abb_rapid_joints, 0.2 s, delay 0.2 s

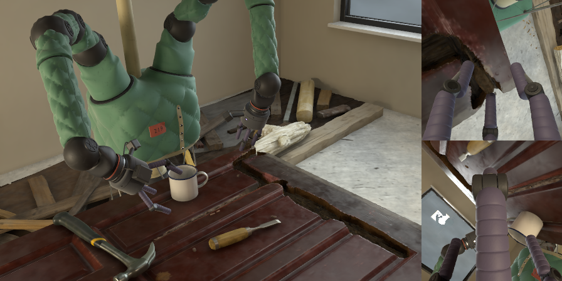R joints 27 45 17 61 32 66 -33, 629 -285 963, 16 73 -66, -14 -65 -75, 102. L joints 3 38 26 92 -20 50 113, 413 146 870, -40 -8 -91, -91 -7 41, 51. Torso joints 289. Camera 1487 -765 1575, -73 52 -44, 61 79 -7
T_ROB_R: MoveAbsJ [27.4,45.5,16.6,60.8,32.0,65.6,-33.2], vmax, fine, tool0;
T_ROB_R: g_MoveTo 102.0;
T_ROB_L: MoveAbsJ [2.6,38.0,25.8,91.8,-19.6,49.7,112.8], vmax, fine, tool0;
T_ROB_L: g_MoveTo 51.3;
Set_torso [288.5];

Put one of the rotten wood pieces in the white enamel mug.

T_ROB_L: MoveAbsJ [-4.4,37.7,24.3,89.8,4.1,51.0,116.2], vmax, fine, tool0;
T_ROB_L: g_MoveTo 44.8;
